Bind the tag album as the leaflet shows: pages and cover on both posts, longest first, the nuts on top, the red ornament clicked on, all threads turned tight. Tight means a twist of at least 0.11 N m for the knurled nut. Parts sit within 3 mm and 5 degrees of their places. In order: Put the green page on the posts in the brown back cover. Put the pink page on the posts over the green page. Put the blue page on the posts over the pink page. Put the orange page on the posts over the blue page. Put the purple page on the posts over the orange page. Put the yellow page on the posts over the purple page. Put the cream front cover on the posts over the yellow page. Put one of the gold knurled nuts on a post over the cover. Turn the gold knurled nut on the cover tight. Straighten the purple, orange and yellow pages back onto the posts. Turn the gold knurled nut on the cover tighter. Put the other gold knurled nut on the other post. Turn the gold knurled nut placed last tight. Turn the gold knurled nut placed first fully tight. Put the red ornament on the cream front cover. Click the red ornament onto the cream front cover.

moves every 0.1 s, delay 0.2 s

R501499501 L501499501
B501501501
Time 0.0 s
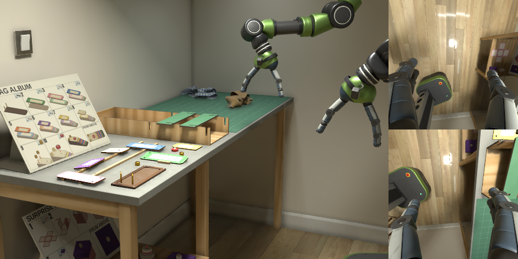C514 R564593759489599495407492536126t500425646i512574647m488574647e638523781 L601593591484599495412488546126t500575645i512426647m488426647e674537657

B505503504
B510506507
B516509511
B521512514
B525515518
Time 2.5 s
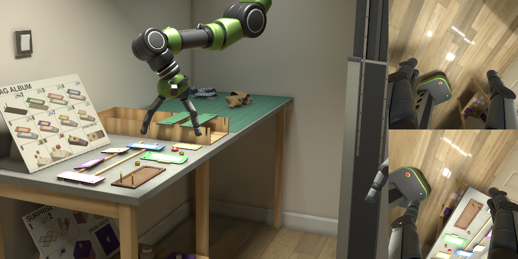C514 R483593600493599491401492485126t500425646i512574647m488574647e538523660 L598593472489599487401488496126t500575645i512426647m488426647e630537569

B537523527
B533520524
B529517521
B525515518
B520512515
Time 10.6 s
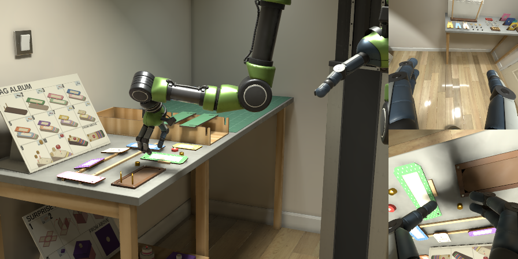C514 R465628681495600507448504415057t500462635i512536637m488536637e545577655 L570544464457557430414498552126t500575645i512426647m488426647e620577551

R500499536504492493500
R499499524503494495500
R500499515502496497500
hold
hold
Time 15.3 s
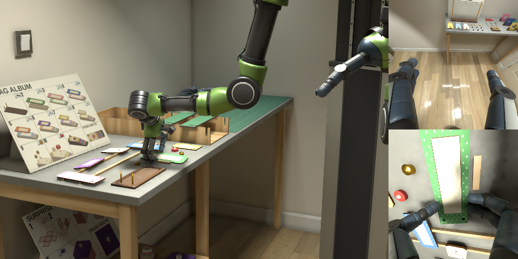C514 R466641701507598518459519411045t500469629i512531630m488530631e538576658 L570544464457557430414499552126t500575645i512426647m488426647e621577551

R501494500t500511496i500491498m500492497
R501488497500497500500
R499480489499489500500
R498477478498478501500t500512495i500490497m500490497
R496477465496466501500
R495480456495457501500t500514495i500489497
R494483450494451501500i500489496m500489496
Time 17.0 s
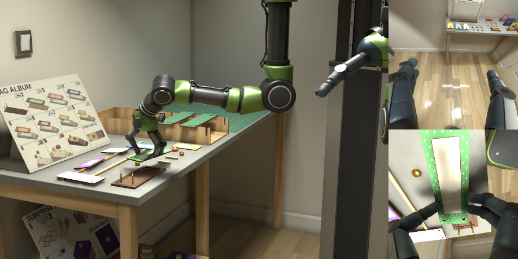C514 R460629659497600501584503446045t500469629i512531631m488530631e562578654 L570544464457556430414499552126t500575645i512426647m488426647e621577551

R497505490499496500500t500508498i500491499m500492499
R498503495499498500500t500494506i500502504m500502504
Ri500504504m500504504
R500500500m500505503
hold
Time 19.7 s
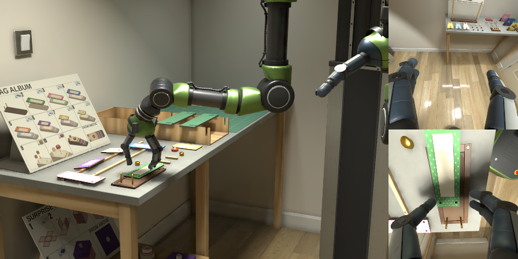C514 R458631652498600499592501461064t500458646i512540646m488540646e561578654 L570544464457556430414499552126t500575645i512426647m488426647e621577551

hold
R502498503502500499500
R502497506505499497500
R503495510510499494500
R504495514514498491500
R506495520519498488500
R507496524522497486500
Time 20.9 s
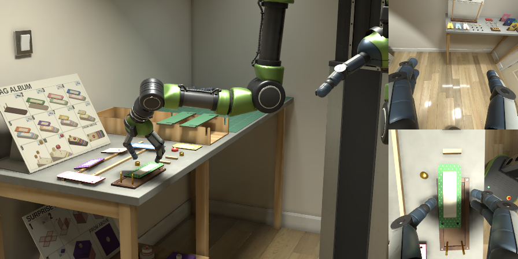C514 R462629664520591536593493464066t500458646i512541646m488541647e551578652 L570544464457556430414499552126t500575645i512426647m488426647e621577551

R507502521521497488500
R506504517516498491500
R504505513512498493500
R503506509508499495500
R502505505
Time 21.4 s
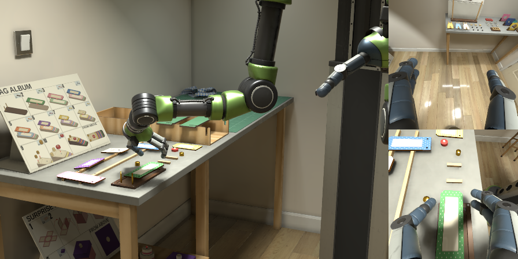C514 R465629673532573560593488465066t500458646i512541646m488541647e547577651 L570544464457556430414499552126t500575645i512426647m488426647e621577551

hold
R501502501
hold
hold
hold
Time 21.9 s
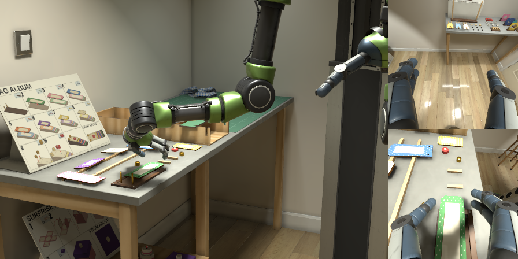C514 R465631675535567565593486465066t500458646i512541646m488541647e545577651 L570544464457556430414499552126t500575645i512426647m488426647e621577551

R501506502501500500500
R502513503501499501500
R503517504
R503517505
R503515505
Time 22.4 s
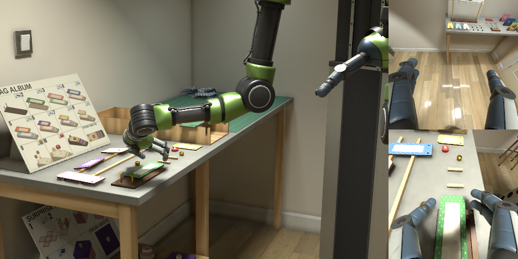C514 R465633676535567566593486465066t500458646i512541646m488541647e545577651 L570544464457556430414499552126t500575645i512426647m488426647e621577551

R503513505500500500500
R502509503
hold
hold
Rt500499500
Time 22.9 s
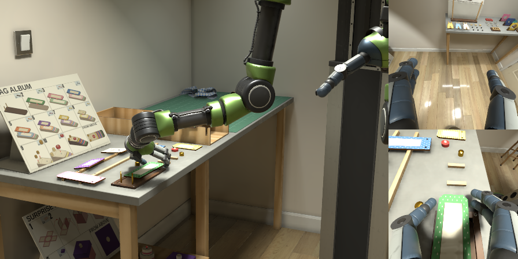C514 R466638677534566567593487465065t500459645i512541646m488541647e545577651 L570544464457556430414499552126t500575645i512426647m488426647e621577551

Rt500498500
hold
Rm500490500
Rt500511500
Rt500512500
hold
Rm500496500
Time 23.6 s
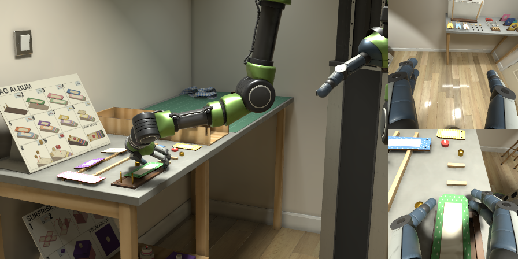C514 R466638677534566567593488465062t500459645i512541646m488535647e545577651 L570544464457556430414499552126t500575645i512426647m488426647e621577551

Rm500492499
Rm500489499
Rm500486498
Rm500485497
Rm500485497
Rm500485497
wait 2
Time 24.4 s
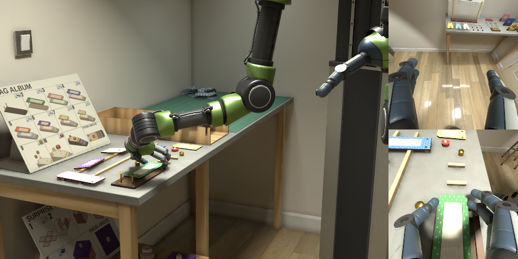C514 R466638677534566567593488465056t500464646i512541646m488533647e545577651 L570544464457556430414499552126t500575645i512426647m488426647e621577551

R502501503
R503500504
R505499507
R507498511
R510498515
R511499519
R513499522
R514500524
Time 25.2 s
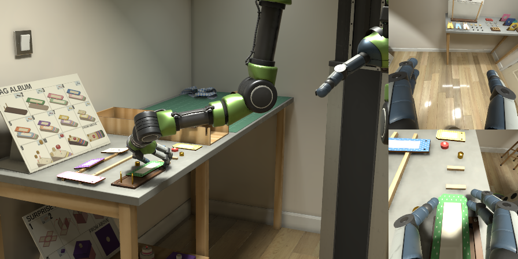C514 R468638680534567566593487465056t500463646i512541646m488532647e548577652 L570544464457556430414499552126t500575645i512426647m488426647e621577551

R514500524
R515500524
R514501522
R512501520
R510501516
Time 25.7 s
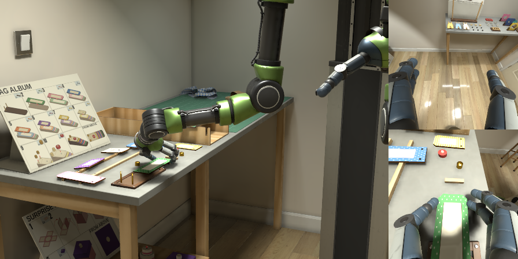C514 R473638689534567566593487465056t500463646i512541646m488532647e554578653 L570544464457556430414499552126t500575645i512426647m488426647e621577551

R507501512
R505501508
hold
hold
hold
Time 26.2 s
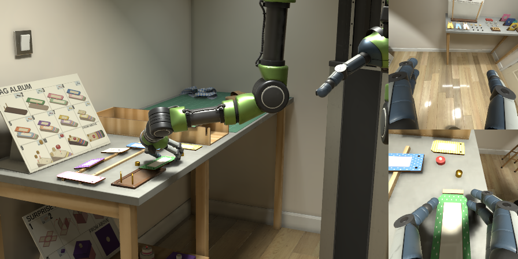C514 R476638694534567566593487465056t500463646i512541646m488532647e557578653 L570544464457556430414499552126t500575645i512426647m488426647e621577551

hold
Rt500489499m500513500
Rt500483498m500514500
Rt500481498m500515500
Rt500481498m500507500
Rt500489500m500499500
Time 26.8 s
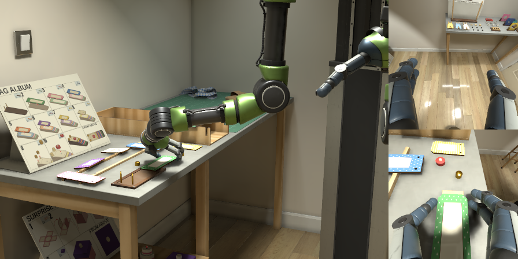C514 R477638695534566567593487465065t500458645i512541646m488539647e558578653 L570544464457556430414499552126t500575645i512426647m488426647e621577551

Rt500500502m500495500
Rt500510504
Rt500510503
Rm500498500
hold
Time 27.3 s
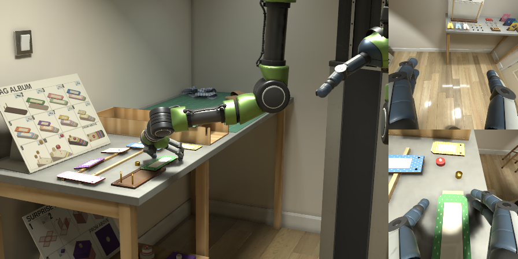C514 R476638695533566567593488465080t500445646i512541646m488542647e558578653 L570544464457557430414499552126t500575645i512426647m488426647e621577551

hold
R501502497500500498500
R499501493
R495501486501500498500
R491501479501500497500
R488502473501499497500
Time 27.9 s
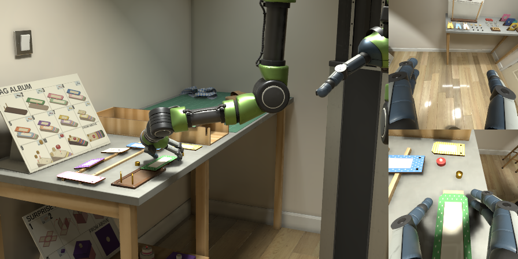C514 R476638694534566567593488465072t500451648i512541646m488541647e557578653 L570544464457556430414499552126t500575645i512426647m488426647e621577551

R487503470501499497500
R488505471501499497500
R489507474501499497500
R491508480
R494508485
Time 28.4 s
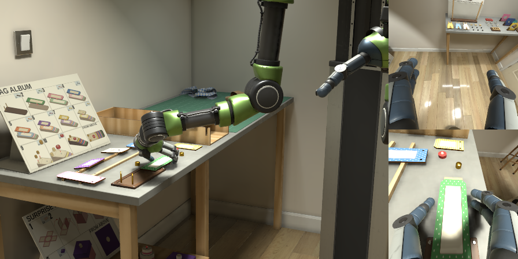C514 R472638685535563569593487466069t500455648i512541646m488541647e551578652 L570544464457556430414499552126t500575645i512426647m488426647e621577551

R497508491
R498508494498500497500
hold
hold
hold
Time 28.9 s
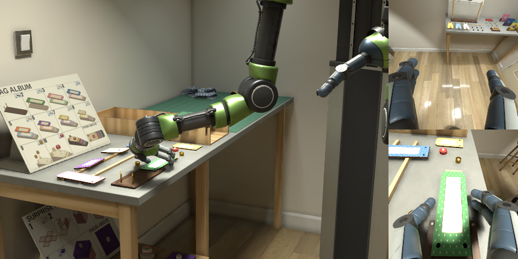C514 R469638680535561571593488465068t500456648i512541646m488541647e547577651 L571544464457556430414499552126t500575645i512426647m488426647e621577551

hold
Rt500488498m500490499
Rt500490498
Rt500491499
hold
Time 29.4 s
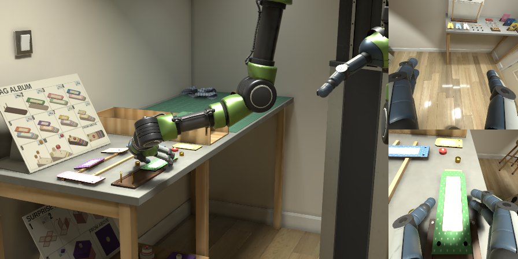C514 R469638679536560571592488464066t500455647i512541646m488537647e546577651 L571544464457556430414499552126t500575645i512426647m488426647e621577551

Rm500499500
hold
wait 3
R499500499
R498493497
R494483490t500492499
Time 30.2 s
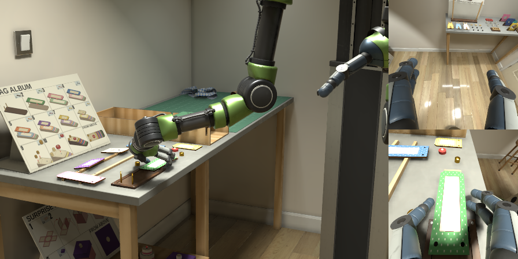C514 R470638679536560571592487464065t500454646i512541646m488532646e546577651 L571544464457556430414499552126t500575645i512426647m488426647e621577551

R490474480498498498500
R485471464
R481475451499498500500
R479482446
R480490449499499500500
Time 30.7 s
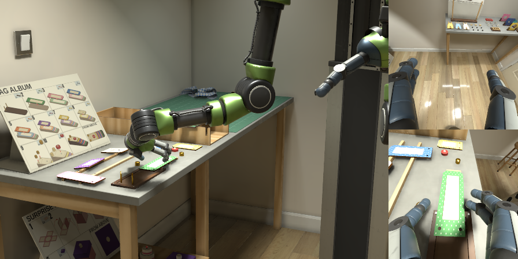C514 R466632674536561570593485466073t500446646i512541646m488531646e545577650 L570544464457556430414499552126t500575645i512426647m488426647e621577551

R484498460
R489504471
R494505482
R497504490499500500500
hold
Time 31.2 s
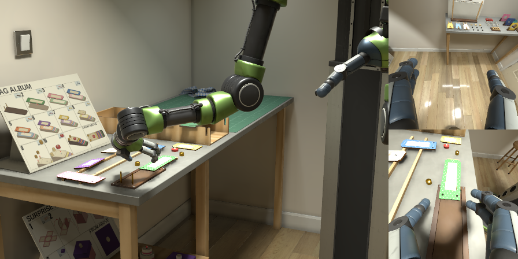C514 R459628655535562571593484468073t500446646i512541647m488531646e534574644 L570544464457557430414499552126t500575645i512426647m488426647e621577551

hold
hold
R500500500
hold
hold
hold
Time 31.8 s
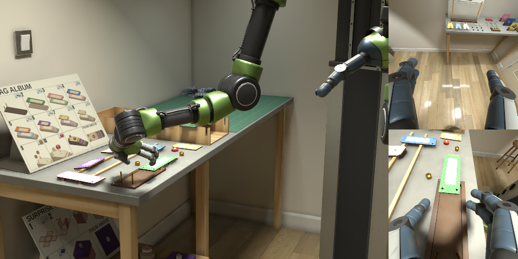C514 R458629652535562570593484468073t500446646i512541647m488531646e532574642 L570544464457556430414499552126t500575645i512426647m488426647e621577551

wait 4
Rt500511500m500510500
Rt500512500
hold
hold
Rm500501500
hold
hold
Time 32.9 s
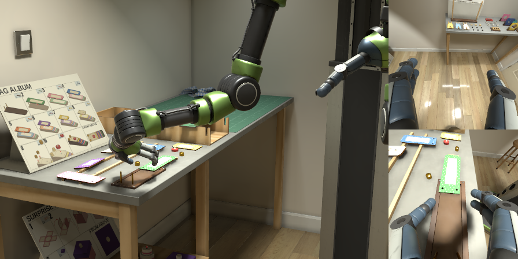C514 R458629652535562570593484468066t500458646i512541647m488541646e532574642 L570544464457556430414499552126t500575645i512426647m488426647e621577551

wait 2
R502500506
R505500512
R508501520500501500500
R511502528499501501500
R514502538499502501500
R517503545499502502500
R517504545
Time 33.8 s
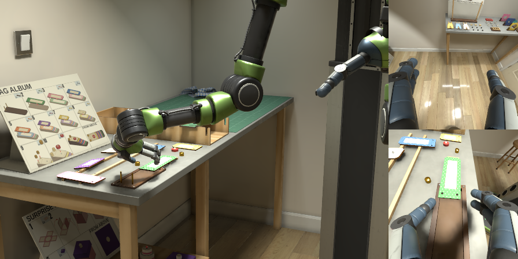C514 R460630657535563570593484467066t500458646i512541647m488541646e535575644 L570544464457556430414499552126t500575645i512426647m488426647e621577551

R516504541500501501500
R513504532500501501500
R509504523
R506504515
R504503509
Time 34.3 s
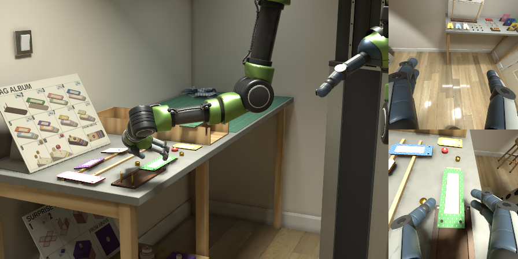C514 R466631674536564568593485465066t500458646i512541647m488541646e545577650 L570544464457556430414499552126t500575645i512426647m488426647e621577551

hold
hold
hold
hold
R502506504
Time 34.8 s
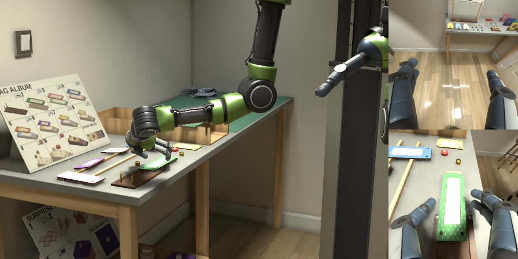C514 R467633677536564568593486465066t500458646i512541647m488541646e547577651 L570544464457556430414499552126t500575645i512426647m488426647e621577551

R503512506499500501500
R504516508
R504515507
R503510505500500500500
R502505502
hold
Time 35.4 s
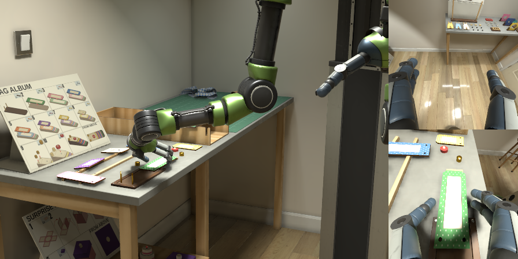C514 R468637679535565568593486465066t500458646i512541647m488541646e547577651 L570544464457556430414499552126t500575645i512426647m488426647e621577551

hold
hold
Rt500507500m500490500
Rt500514499
Rt500513499
Rt500509499m500495500
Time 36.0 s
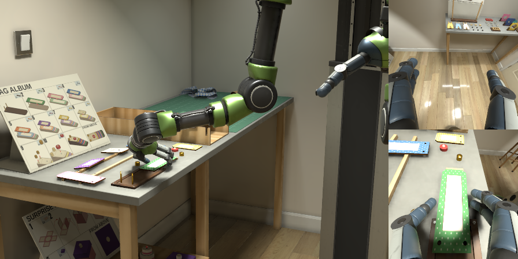C514 R468638680535565568593486465062t500460646i512541647m488537646e547577651 L570544464457556430414499552126t500575645i512426647m488426647e621577551

Rm500491499
Rm500486499
Rm500483498
Rm500482497
Rm500481496
Rm500481496
hold
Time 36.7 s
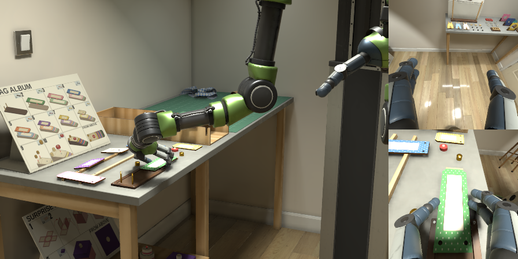C514 R469638680535565568593486465055t500465646i512541647m488534647e547577651 L570544464457556430414499552126t500575645i512426647m488426647e621577551

hold
R500498501
R500496501
R501493501
R501490501
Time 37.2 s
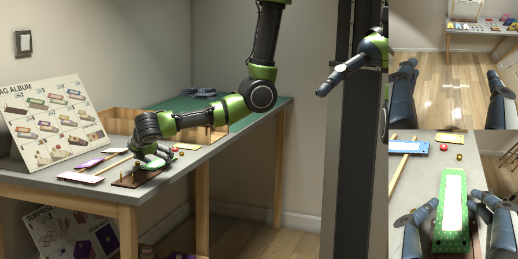C514 R468638680535565568593486465056t500463646i512541647m488532647e547577651 L570544464457556430414499552126t500575645i512426647m488426647e621577551

R501489500
R501489500
hold
hold
hold
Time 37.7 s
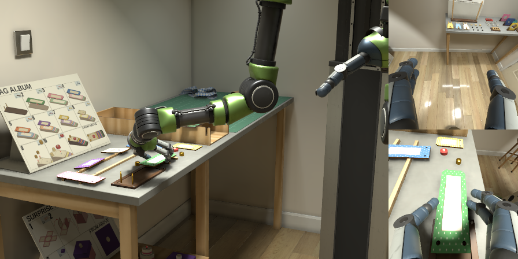C514 R468634680535565568593486465056t500463646i512541647m488532647e548577652 L570544464457556430414499552126t500575645i512426647m488426647e621577551

hold
R500492500
R500485498
R496478490
R491476478
R484480462499499500500
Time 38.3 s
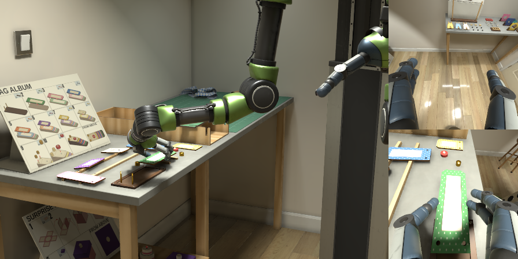C514 R468631679535565568593486465056t500463646i512541647m488532647e548577652 L570544464457556430414499552126t500575645i512426647m488426647e621577551

R478486449
R477494446
R479500451
R485505462499500500500
R489507473
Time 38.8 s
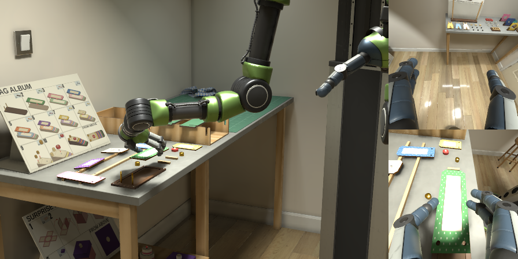C514 R462625665535565568593486466056t500463646i512541647m488532647e541576648 L570544464457556430414499552126t500575645i512426647m488426647e621577551

R494507483
R496505490
R498503495
hold
hold
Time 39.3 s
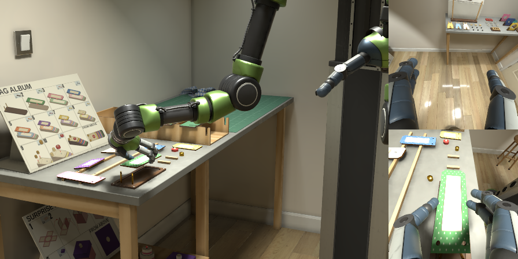C514 R457628654535565567593485466056t500463646i512541647m488532647e533574643 L570544464457556430414499552126t500575645i512426647m488426647e621577551

hold
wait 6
R499500495500499499500
R497500489501499499500
R495500486501499499500
R495500486501499499500
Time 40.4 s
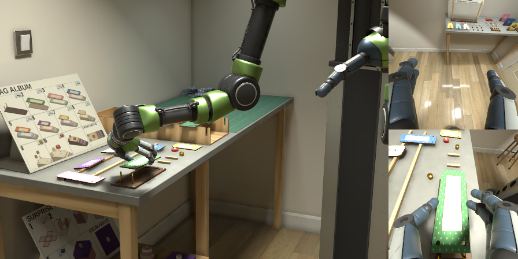C514 R457628653535565567593485467056t500463646i512541647m488532647e532574643 L570544464457556430414499552126t500575645i512426647m488426647e621577551

R497500490
R498500494501500499500
R500501497
R500502499
R501503500
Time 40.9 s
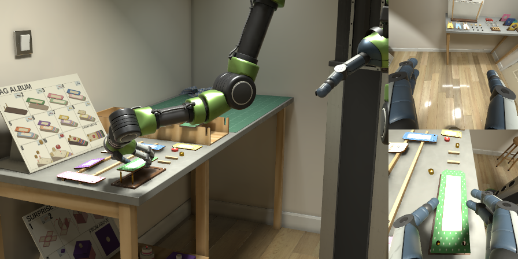C514 R455629648535564569593484467056t500463646i512541647m488532647e529572640 L570544464457557430414499552126t500575645i512426647m488426647e621577551

R500503500
R501504500
R501504500
R501504501
hold
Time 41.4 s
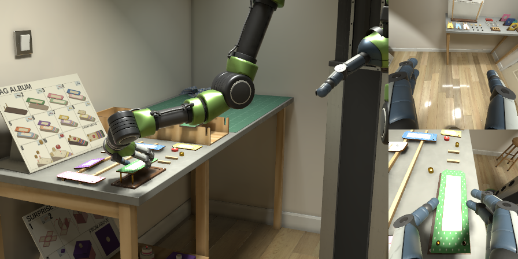C514 R455630647535563569593484467056t500463646i512541647m488532647e528572639 L570544464457556430414499552126t500575645i512426647m488426647e621577551

hold
hold
hold
R500504500
R501509500
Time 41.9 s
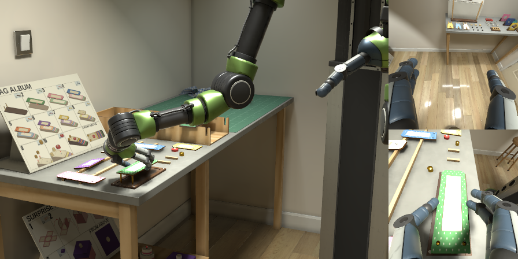C514 R455631648535563569593484467056t500463646i512541647m488532647e528572639 L570544464457556430414499552126t500575645i512426647m488426647e621577551

R501513500
R501514501
R501511501
hold
hold
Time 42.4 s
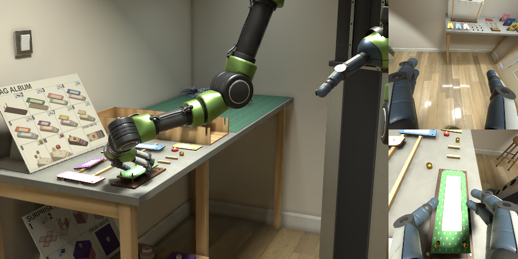C514 R455634647535563569593484467056t500463646i512541647m488532647e527571639 L570544464457556430414499552126t500575645i512426647m488426647e621577551

hold
hold
Rt500494500m500510500
Rt500489500m500516500
Rt500486499m500517500
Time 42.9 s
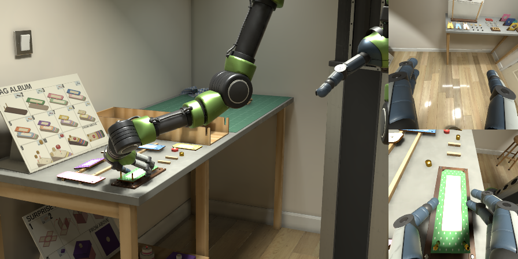C514 R455636648535563569593484467056t500463646i512541647m488532647e526571638 L570544464457556430414499552126t500575645i512426647m488426647e621577551

Rt500486499m500511499
Rt500498499m500499499
Rt500506500m500494499
Rt500509501m500494500
hold
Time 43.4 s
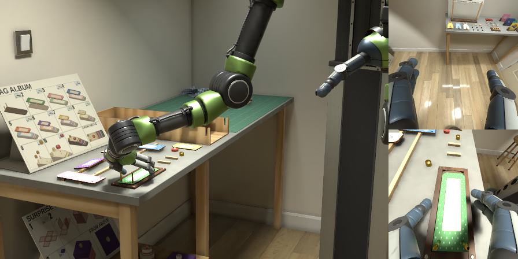C514 R455636648535563569593484467077t500450645i512541647m488546647e526571639 L570544464457556430414499552126t500575645i512426647m488426647e621577551

hold
R500492500m500499500
R500483500499500501500
R498470501496503504500
R497461501492507509500
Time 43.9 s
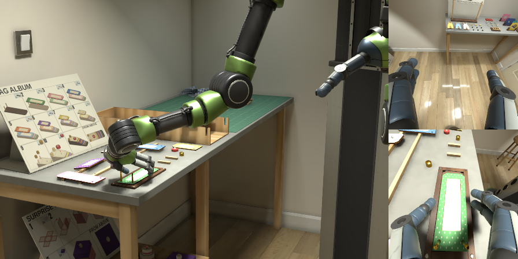C514 R455635647535563569593484467067t500458646i512541647m488542647e526571639 L570544464457556430414499552126t500575645i512426647m488426647e621577551

R494457502485512515500
R492459502480517520500
R490465503476521523500
R490471503475524524500
R489476502474525524500
